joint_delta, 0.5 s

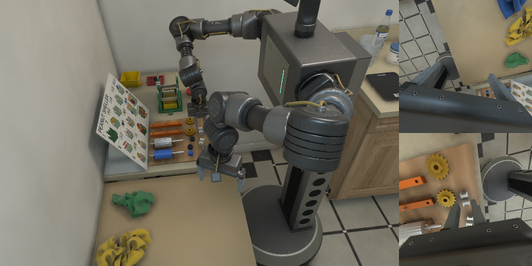R joints 83 28 -115 121 -68 -19 93, 389 -197 60, 0 0 -100, -100 5 0, 26. L joints 136 49 -130 132 -69 19 -136, 401 340 313, 1 0 -100, 84 -54 0, 110. Torso joints 850. Base. Camera 508 874 1059, -7 -71 -70, -99 16 -6

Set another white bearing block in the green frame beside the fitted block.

R471495478462534477463500 L502501500500499502500500 T499
